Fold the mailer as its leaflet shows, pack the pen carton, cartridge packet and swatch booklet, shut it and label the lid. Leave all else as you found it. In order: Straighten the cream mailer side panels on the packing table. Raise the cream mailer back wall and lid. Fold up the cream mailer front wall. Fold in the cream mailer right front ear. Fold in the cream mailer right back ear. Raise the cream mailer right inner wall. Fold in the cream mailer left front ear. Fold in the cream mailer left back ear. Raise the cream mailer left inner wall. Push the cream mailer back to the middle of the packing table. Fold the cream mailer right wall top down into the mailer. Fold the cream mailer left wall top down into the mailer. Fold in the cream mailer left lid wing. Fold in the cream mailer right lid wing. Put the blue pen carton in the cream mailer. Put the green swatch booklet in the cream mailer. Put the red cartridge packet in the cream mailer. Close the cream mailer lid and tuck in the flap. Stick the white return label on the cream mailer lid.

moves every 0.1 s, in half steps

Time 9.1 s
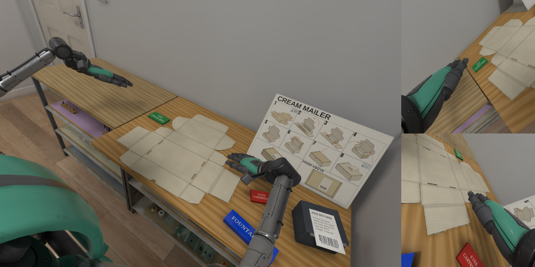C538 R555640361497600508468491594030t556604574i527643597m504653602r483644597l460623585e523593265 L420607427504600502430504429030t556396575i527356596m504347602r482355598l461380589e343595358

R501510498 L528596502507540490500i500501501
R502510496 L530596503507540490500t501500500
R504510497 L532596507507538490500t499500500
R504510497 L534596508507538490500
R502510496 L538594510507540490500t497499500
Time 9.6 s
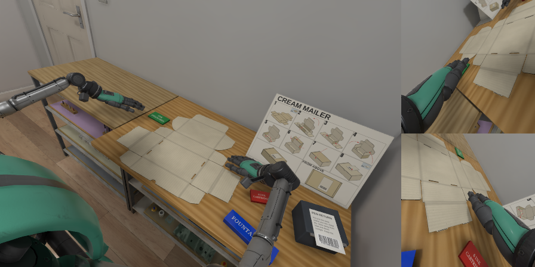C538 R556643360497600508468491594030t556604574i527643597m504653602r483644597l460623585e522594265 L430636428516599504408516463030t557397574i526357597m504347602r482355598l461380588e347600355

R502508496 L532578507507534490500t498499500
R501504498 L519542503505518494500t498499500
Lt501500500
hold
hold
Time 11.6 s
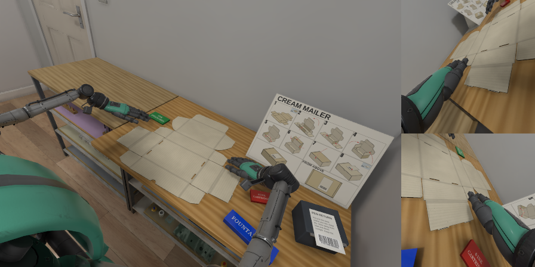C538 R556644360497600508468491594030t556604574i527643597m504653602r483644597l460623585e522594265 L434647429521598505405521478029t555396574i526357597m504347602r482355598l461379588e353602356

R494538495 L494540492
R495542493 L494544492
R498538496 L495538496
R498534499 L497534497
R498528499 L500528497
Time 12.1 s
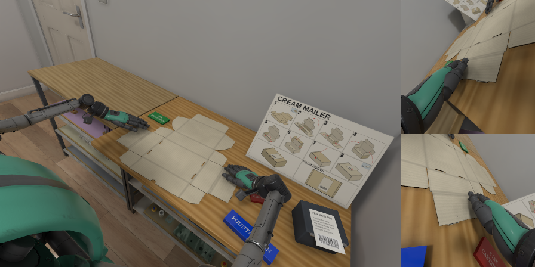C538 R555655358497600508468491594030t556604574i527643597m504653602r483644597l460623585e520597266 L433658427521598504405521479029t555396574i526357597m504347602r482355598l461379588e355605354

R498514499 L500516500
R500504500m500499502
hold
R500502500498500499500
Rm501498502
Ri500499501m501499501
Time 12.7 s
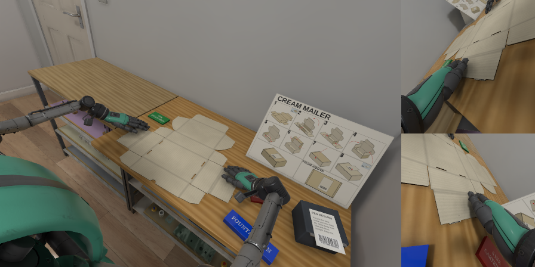C538 R555656358497600509468491594031t556604574i527644596m504654601r483644597l460623585e519597266 L433659428521598505405521479030t555396574i527356597m505347602r482355598l461379588e356605353

R497502495m501498502 L498500496
R486502477 L489500482
R474502459i500499502 L481500467
R468502448m501497503 L478498462
R468502448m501497504 L479500460
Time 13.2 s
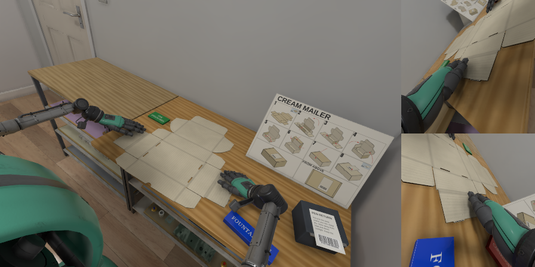C538 R549656350498600509469491594031t556604574i526644596m504654601r483644597l460623585e518600256 L429659421521598505405522478030t555396574i526356597m504347602r482355598l461379588e350606349

R468504448m501497504 L478500462
R468504448i501498502 L478500462m500500501
R468504448 L479500463
R470504450 L479502463
R468504448i501499501 L478502462m501502502
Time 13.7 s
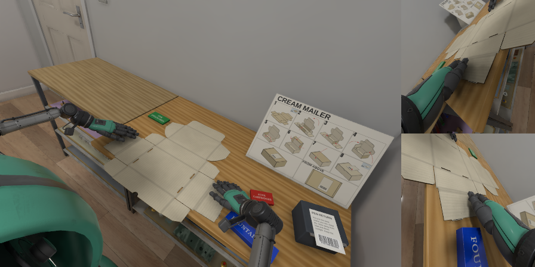C538 R541656337498600510469490595030t556604574i527644597m504654601r483644597l460623585e515600239 L423659411521598505405522478030t555396574i526357597m504345601r482355598l461379588e341605341

R468504448 L478500462m501503503
R468504448 L478500462m501502502
R471504454497498500500 L479502466499502502500m501501500l500501501
R482504471i500498502m502497503 L489502480m501501500l500498497
hold
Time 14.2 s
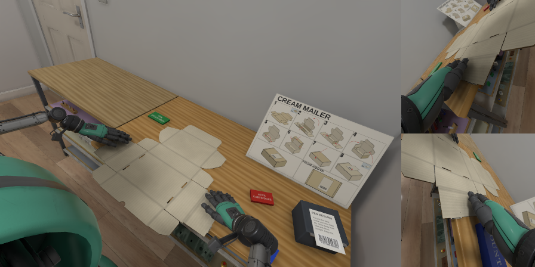C538 R535656326498599510469490594030t556604574i527644597m504654601r483644597l460623585e513597226 L418659403521598505405522479030t555396574i526357597m504347601r482355598l461380589e334603334

Rm502497503 Lm501502502
Rm501496504
R496500499498500499500 L500496500m501502502
R485484502507502498500i499498502 L502484501500502497500m501502503
R465472510514504496500 L506472508501502493500
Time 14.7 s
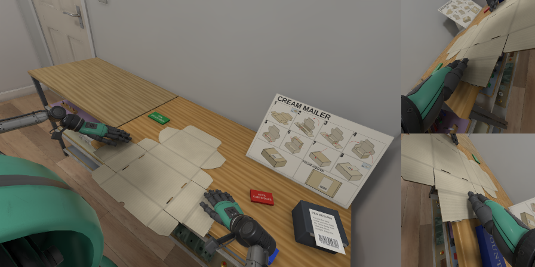C538 R533654327498599514470486594028t556604574i527642598m505651605r483644597l460623585e512597224 L419657403523597504405523479029t555396574i527357597m505348603r482355598l461379588e334603334

R435482520517506496500i500501499m500501500 L516470524504504490500m500499500l499498497
R408500526517506496500m499503498 L524478542502504489500m499498498
R397510530517506496500m499502498 L530492557502504489500
R396512531517506496500 L533500566502502491500
R396510531517506496500m500501498 L537504567502502491500
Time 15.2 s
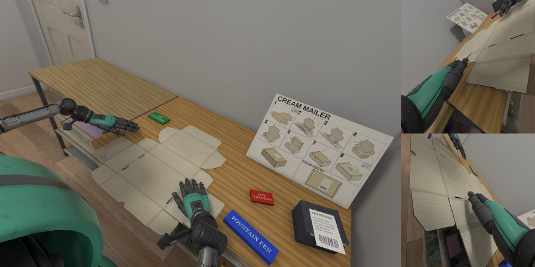C538 R508655335504596529475473593029t556604574i527643597m504653603r483644597l460623585e500603219 L426654417532595505407532483030t555396574i527357597m504347602r482355598l461380588e342605342

R396510528518506497500m500501499 L536506568502502491500
R396510529518504497500e407536504 L534506567502502491500
R400512530517504496500e404530507 L534506567502502491500
R418518524514504496500 L534506567502502491500
R440526517511504496500 L536506568502502491500
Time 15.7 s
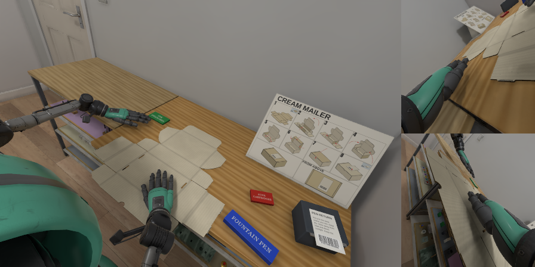C538 R483658343509590542478460589030t556604574i527643597m504654602r483644597l460623585e477611220 L437656435540592505410540486030t555396574i527357597m504347602r482355598l461380588e361604357

R470532511508502497500 L536506568502502491500
R492532506510500495500 L533504560502502494500
R505524507520500489500 L521504534
R509514508531500479500t498500501 L505502510500500500500
R511510509534500474500t498500502 L497502500
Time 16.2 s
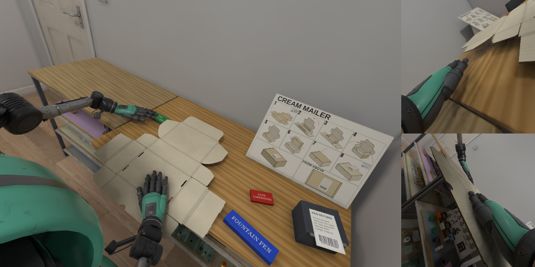C538 R482663346518579559473446580029t555604573i527644596m504654602r483644597l460623585e480610220 L442657445543590505411544488030t555396574i527357597m504347602r482355598l461380588e377596369

R512508508532500475500
R509506505519500485500t500499502
R506504502505500494500t499499502
Rt500499502
hold
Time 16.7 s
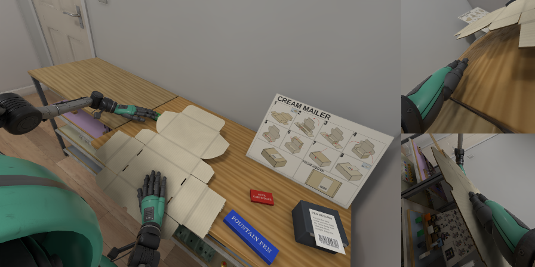C538 R483663348525569568468440573029t553605574i527644597m504654602r483644597l460623585e486610221 L442657445543590506411544488030t555396574i527357597m504347602r482355598l461380588e377596369

L507500495
Rt501499502 L538502480500504500500
Rt502498502 L568506461500508500500
Rt503498502 L582506455500508500500
L580508453500508500500
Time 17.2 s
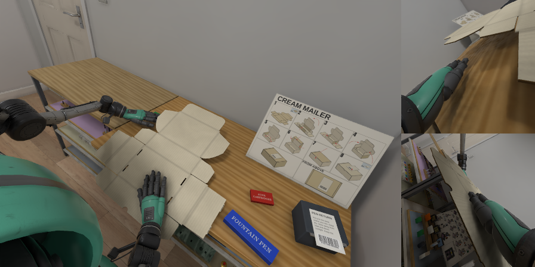C538 R483663348525569568468440573029t554605574i527644596m504654602r483644597l460623585e487610221 L454658438543590504410544492030t555396574i527357597m504347602r482355598l461380588e381598366

Rt503498502 L578506456500510500500
R503504500496500502500 L574506461500510500500
R498504496484500510500t504497501i499499501 L571506461500510500500
R495502490471500518500t504497501 L564506463500508500500
R494502489463500521500t504498501m500501498 L540496479501508498500
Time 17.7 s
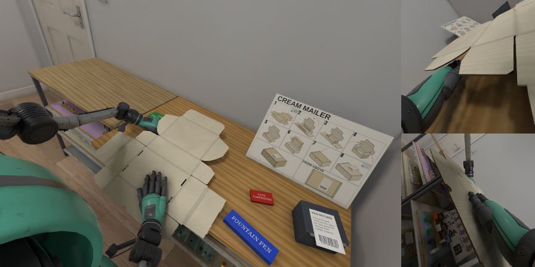C538 R482664346518579558473447580030t555604574i527644596m504654601r483644597l460623585e483610220 L475659426543590500410543500030t555396574i527357597m504347602r482355598l461380588e391599364

R494502489462500522500m500499500 L512488492500506500500
R492504488462500522500t504498501i500498503 L501484498498506499500
R492504488460500521500t501499501r500499502 L502484501498506499500
R493504486459500523500t499500500m501498502r500499502 L503482500500506500500
R495508488462502523500t497502499i501496505r500498503e471516533 L503482500500506500500
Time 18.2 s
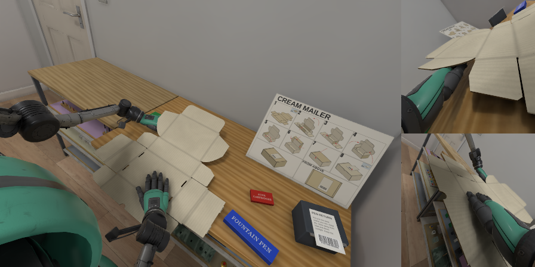C538 R479662342498594533483467593035t558602575i526647593m504658595r482649592l461624584e472613223 L476655425544590497410544506030t555396574i527357597m504347602r482355598l461380588e392597365

R494522495474504520500i501494507m501496505r500496505e478514528 L503484500500506500500
R493532502487506518500m501495507r500494508l499499500 L503476500500506500500
R496532502i500493508m501494508r499493508l499498502 L500452494499514502500
Rt501500500m500494508r499492509 L496430486499522502500
Ri500493508m500494508r499492510l499498502 L488424477500526500500
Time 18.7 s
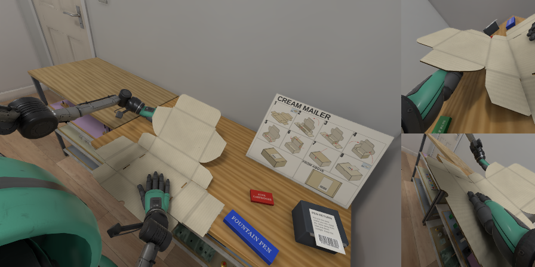C538 R478663343491594533489466593033t557603574i527646594m505657597r483649593l461625583e470614224 L476643423543590492412544518030t555396575i527357597m504347602r482355598l461380588e390596367

Ri500492509m500494509r499492509l499497503 L484430467500526500500
Ri499492509m500492510r498492509l499497503 L477440459499524502500t501500499
Rt499501500i499491510m499491511 L473450452499522502500e457508497
Rr498491510l499497503 L466460444500520503500t502500499
Ri499491510r498490511l499497503 L462472440500518503500t502500499
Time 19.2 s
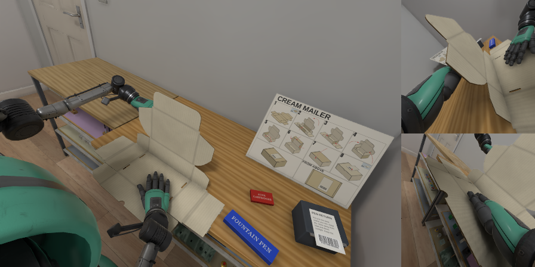C538 R478663343491594534489465593032t556604574i527645595m505656599r483647594l460623584e470613224 L468628409539591484417542536029t554395574i527357597m504347602r482355598l461380588e380598366

Rt498501500i499491510m499491510r498489511l499497503 L460488436500516503500
Rt499500500m500491510r498489511l499497504 L461502435500516503500t503501499
Rm500491510 L461514435499514502500t504501499
Ri499492508m500490510r498489511 L460522436499512502500t504501500
Rt501500500i499491508l499499502 L459534440t504501500
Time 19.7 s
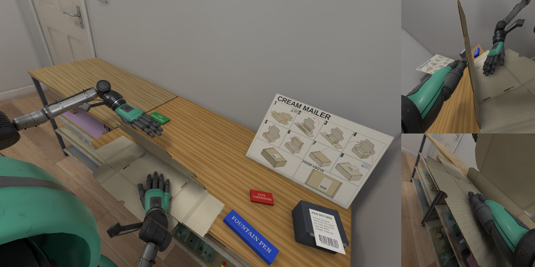C538 R478662343491593534489465593030t555604574i527644597m504655600r482646596l460622586e470614224 L456630391536591480421541546029t555396574i527357597m504347602r482355598l461380588e366604358

Ri499492508m500489511 L462546443
Rm500488512r499489511l500499501 L465556449t504502500
Rl500499501 L470554455
Rt501500500r499489512 L484534476t502501501
L500506500
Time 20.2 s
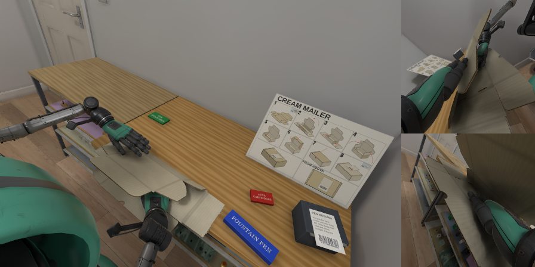C538 R478662343491593534489465593030t557604574i527643597m504655600r482646597l459623586e470614224 L449641380536591479421541545029t555396574i527357597m504347602r482355598l461380588e355608347

Rm499488513r498488512 L522476532
Rt499500500m499487513l501500500 L538454557502498501500t504502501
Ri500492508 L546446569t500501501
Rt499500500m500488512 L549452575500498500500
Rm500487512r498489510 L554466578500496500500t500501501
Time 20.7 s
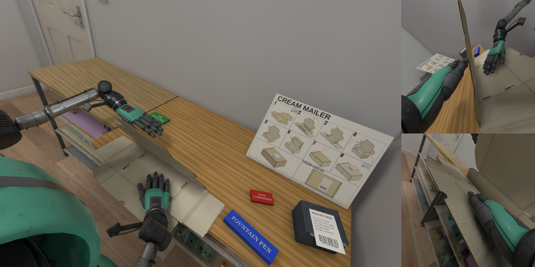C538 R478662343491593535489464593029t556604574i527643598m504654601r482645597l460623586e470614224 L459630396536591480420541544030t557397575i527357597m504347602r482355598l461379588e367604358

L554482581500494500500t501500501
Ri499493507l500500499 L551498582500488497500
Ri499494507m499487513 L548512579500482497500
Ri499494506r498489511 L542526574500474497500t501500499
L527534569501468496500t500499499
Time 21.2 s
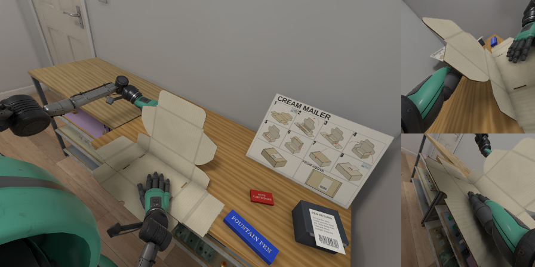C538 R478662343491593535489464593030t555604574i527643597m504654601r482645597l460622585e470614224 L471631415539591483416542533031t557397575i527357597m504347602r482355598l460379588e384596368

Ri500494506 L487530563501470496500t498499499
R499530492480500501500 L447522558501476498500
Rm499486514 L421516551502484501500
R501524493i499494506r498488512 L414512544500488503500
R500498494m499485514 L412510540500490503500t497499500
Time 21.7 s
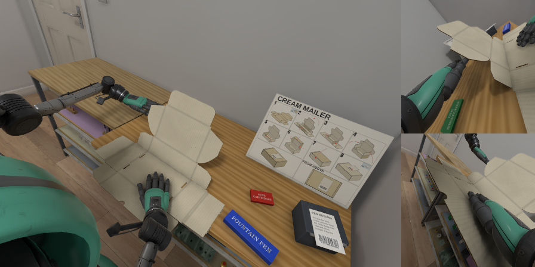C538 R478662343491594534489465593029t555604574i526642598m504653602r482644598l460623585e470614224 L455636430542590492411543515030t555396574i527357597m504347602r482355598l460379588e377596368

R501470493482498500500 L414508541500490503500t498499500
R511450475487496494500i500496504m500488511r499490509 L412508540500492503500t499500500l500501501
R524440452492494488500i501503497r501493506 L419504535502492501500t502501500l500498497
R538450432496492486500i501506494m501504496r502505495e528468440 L452502519
R547466422499490486500m501509492r502509492e536454428 L485502505500498503500
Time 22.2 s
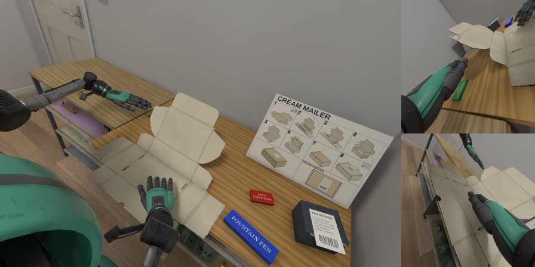C538 R484649331498596528481472594023t555604574i527642599m504643612r482636607l460623585e473610216 L436638439541591495410542510030t555396574i527357597m504347602r482355598l461380589e369594369

R550474419502490486500m501510491r501509492e541442422
R550474419502490486500m500508492r500507493e543430420
R550476419502492486500m500505495e539420425
R545476427502492486500e532418435
R527486457
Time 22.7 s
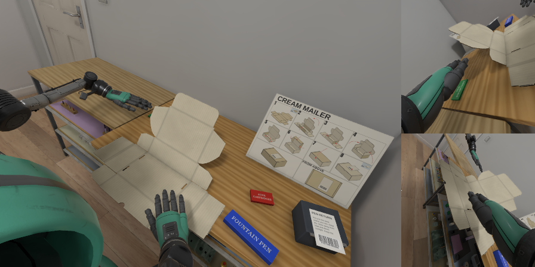C538 R497642311508595531470473591029t555604574i527643597m504653602r482645598l460623585e483590196 L437637439540591496409541509030t555396574i527357597m504347602r482355598l461379588e369594370

R510496485500498497500
L500500500
R502500501 L500500500
hold
Lt501502504i501505506m500511511r500502503
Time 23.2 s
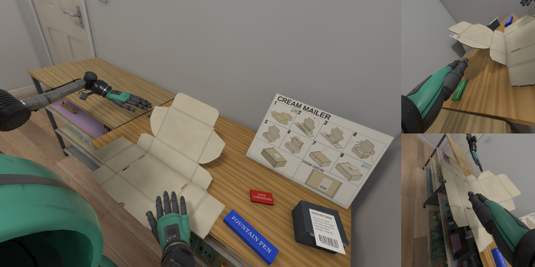C538 R497642311508595531469473591029t555604574i527643597m504653602r482645598l460623585e484588195 L437638439540591496409541509030t556396574i527357597m504347602r482355598l461379588e368594370

Lt498509511i502513513m500555525r502532521l500509507
Lt491516516i502525520m501601502r505585514l507549516
Lt482520515i502522516m501597453r507602471l515579491
Lt482516509i501515509m501556442r506570442l516570458
Lt486507502i500511505r503524451l513532454
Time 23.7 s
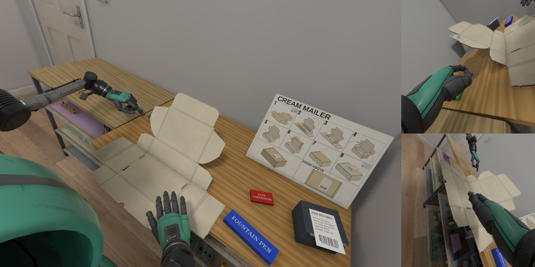C538 R497642311508595531469473591029t555604574i527643597m504653602r482645598l460623585e484588195 L437638439540591495409541509000t537418593i529384619m505460573r490463572l477463572e369594370

Lt494504501l505504475
Lt499503502m500500494r500500494l500498492
Lt500503502m500499495r500499495l500499495
Rt501497504i500495505m500489510r500497503
Rt499491511i501487513m500440525r502467521l500493507 Lt500501500
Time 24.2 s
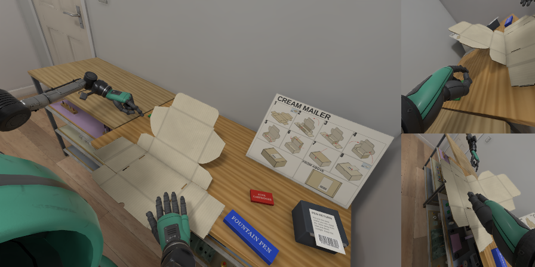C538 R497642311508595531469473591026t556602576i527640600m504646609r482643600l460622585e484588195 L437638439540591495409541509000t533421595i529390621m506460564r490463559l478462555e369594370

Rt492484516i502474520m501397499r505415514l507450520 Lt499501500
Rt482480515i502477516m501404455r507399471l516418495
Rt481484509m498448439r506430443l516428462
Rt486490504i500492504m499488463l514465454
Rt494496501i500494503m501499490l506495475
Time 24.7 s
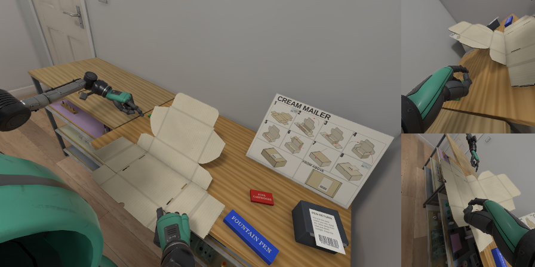C538 R497642311508595531469473591000t534580594i529614619m505540568r490537565l478536561e484588195 L437638439540591495409541509000t532422595i529390621m506460564r490463559l478462555e369594370

Rt498497502m501501495r500500494l501500494
R498500499503498497500t500498501r500501495l500501496 L497498492502500501500
R491502492509494484500t500499500r500502497 L480492462501496508500
R483506486516490472500m500500499r500500498 L464484432501494517500e409528450
R479506482520486465500r500500499l500500499 L456478411502494523500
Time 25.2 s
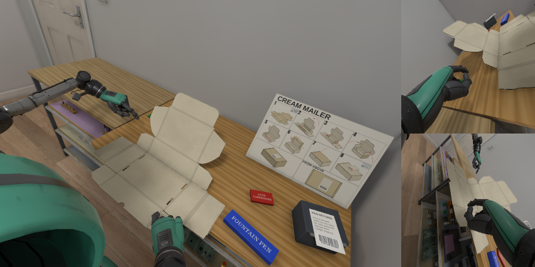C538 R496643310517591537462471588000t533578594i529610621m506541564r490538559l478537555e482584192 L432636432534594497406534507000t532422595i529390621m506460564r490463559l478462555e358598363

R477506480522484463500 L456476401500492524500
R476506482523484462500 L458474399500492524500
R475508483521484460500 L459476398500492524500
R468514488521484460500 L482482402499494523500
R454524495523486464500 L515490410499498523500
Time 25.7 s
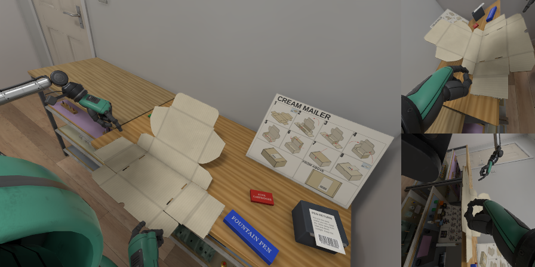C538 R488645306541568561437473573000t533578594i529610621m506540564r490537559l478537555e493572189 L422630402510599500401510500000t532422595i529390621m506460564r490463559l478462555e333595349

R441536510518492476500 L549500426500504521500
R434548524511500488500 L574510440501506517500
R440546538507502495500 L587512449499506513500
R455538548 L589512450499508513500e578534526
R482522554502500501500 L591512450501508514500e588534521
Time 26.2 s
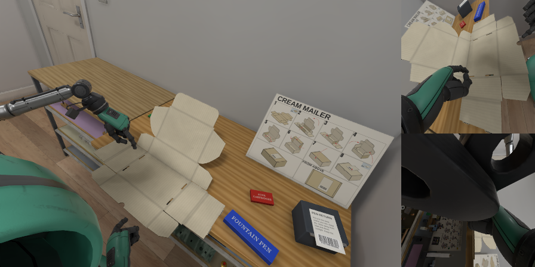C538 R474655314547558566434474570000t533578594i529610621m506540564r490537559l478537555e482588194 L440632387496600501400496506000t532422595i529390621m506460564r490463558l478462555e345599355

R511506555 L593514448501508514500
R518498537 L594516459499508513500
R511498515 L593522475499510510500
L573538492501514508500
L541554504502518507500
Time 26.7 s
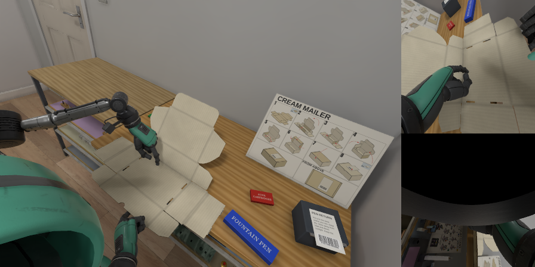C538 R477656321547558566434473570000t533578594i529610621m506540564r490537559l478537555e479594199 L464640379483599502403483517000t532422595i529390621m506460564r490463558l478462555e370604359

L513550509502514501500
L496534507
L490526505
L489526504
R502482501499498502500 L489528504i499502501
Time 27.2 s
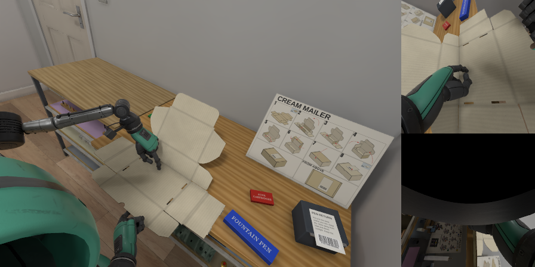C538 R476655321547558566434473570000t533578594i529610621m506540564r490537559l478537555e479594199 L465646380486599503403486522000t532422595i530387620m506460564r490463558l478462555e371605359

R505458507495498503500
R509446514493496505500i499500500
R513442522493496505500e449504498
R521440534483490507500e436528521 Li498505503
R530442545471484509500i497502500 Li497506503
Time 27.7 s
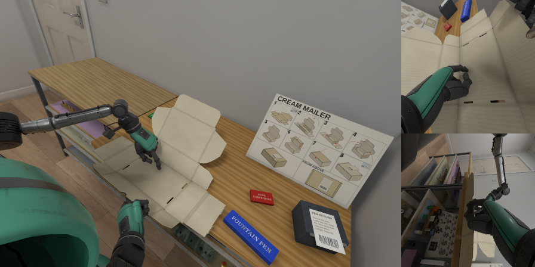C538 R479641326539568562429479568000t533578594i531608622m506540564r490537559l478537555e468595199 L464646380489599502403489522000t532422595i530385620m506460564r490463558l478462555e370605358

R539452555461480511500i496503499 L497524500i497508503
R544462562455478512500 Li497509504
R547474562458482511500 Li497510504
R545486561464492511500i495504499e575548624 Li498510504
R539500558470500511500i495504499e552532611 Li498511504
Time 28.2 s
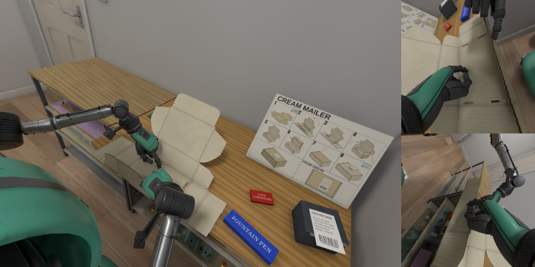C538 R489635339523589539421495561000t533578594i531610621m506540564r490537559l478537555e482613227 L465647380489599502403489522000t532422595i528386620m506460564r490463558l478462555e370605358

R535514554475504510500i494503499 Li499512504
R532528549477506512500
R531536543475506510500i495500500 Li499513504
R522530530482506506500
R511522518492506501500 Li500513504
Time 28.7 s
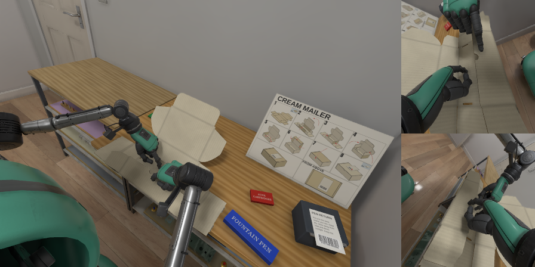C538 R494640347515596522421498561000t533578594i532616619m506540564r490537559l478537555e491615247 L465646380489599503403488521000t532422595i526387620m506460564r490463558l478462555e370605358

R500506503505502491500i492496502 Li501514504
R489486488520498483500
R480476472524498481500i493494502 Li502515504
R473474461517498486500i496493503e473494434 Li502515505
R468484454i497493503
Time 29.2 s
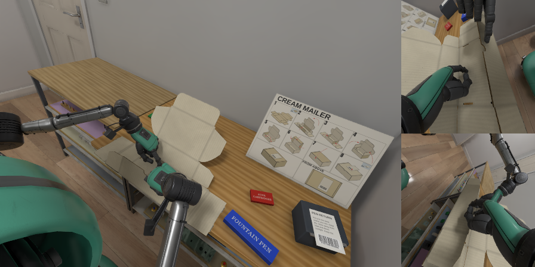C538 R490635342522590537419496558000t533578594i524611621m506540564r490537559l478537555e487615235 L465647381489599502403489521000t532422595i528387620m506460564r490463558l478462555e370605358

R468496451i500495502
R481506449498498499500 Li501517505
R499512443497494500500i503500500
R527510441494492500500i504503499e506472447 Li501518505
R553504440494488500500i504503499e521470457 Li501518505
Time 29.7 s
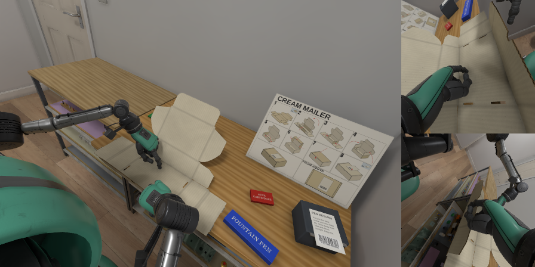C538 R489636325522590537416498554000t533578594i527608622m506540564r490537559l478537555e484609219 L465646381489599503403489520000t532422595i528388621m506460564r490463558l478462555e370605358

R567502441494486500500e532468464 Li501518505
R568502443492486501500e532470469 Li501519505
R548500460494490500500e520480483
R520500486497494500500 Li501519505
R504502498 Li501519505
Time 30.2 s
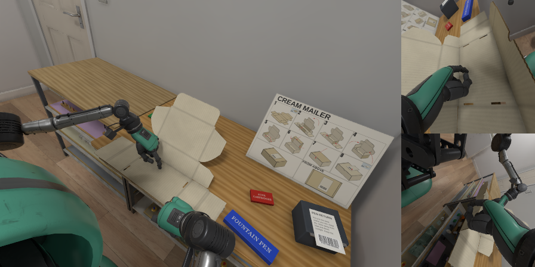C538 R501636314518592535411500546000t533578594i528609622m506540564r490537559l478537555e490603212 L465646381489599503403489520000t532422595i529389621m506460564r490463558l478462555e370605358

hold
Li501520505
R526518501497496500500
R561540500497488500500
R571540516497486500500 Li501521505
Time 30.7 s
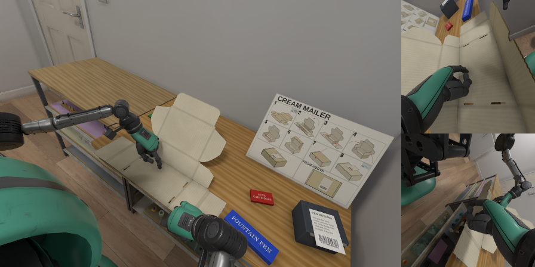C538 R509641314516592535409500541000t533578594i528609622m506540564r490537559l478537555e494603214 L465646381489599503403489520000t532422595i529389621m506460564r490463558l478462555e370605358

R558526537497490500500
R543504554500492500500 Li501521505
R536488563500492500500
R522486569498492499500
R508490573498492499500
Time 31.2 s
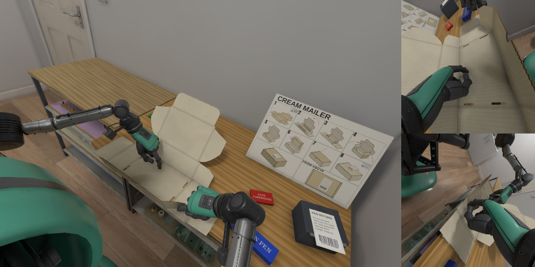C538 R518641330512593535405500532000t533578594i530610621m506540564r490537559l478537555e506605231 L466646381489599503403489520000t532422595i529390621m506460564r490463558l478462555e370605358

R487494573501490498500
R468500567501490498500e499514562 Li500521505
R450504552500492500500
R437506536502492501500
R432512515502492501500
